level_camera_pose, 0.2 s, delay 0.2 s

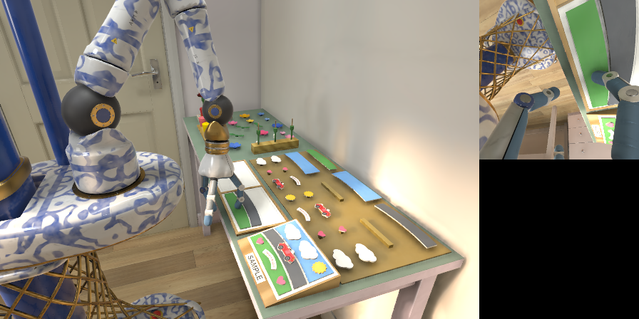R -74 444 624, -7 98 -19, 82 -6 -57, 104, tips 0 -8 147, 53 30 146, -97 56 127. Base. Camera 470, -1 44 90, 100 3 0
R481611406493598481582494443104t500500500i500500500m500500500 B500500500

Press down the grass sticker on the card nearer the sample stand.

R483609398493598480582495443105t500499500i501500501
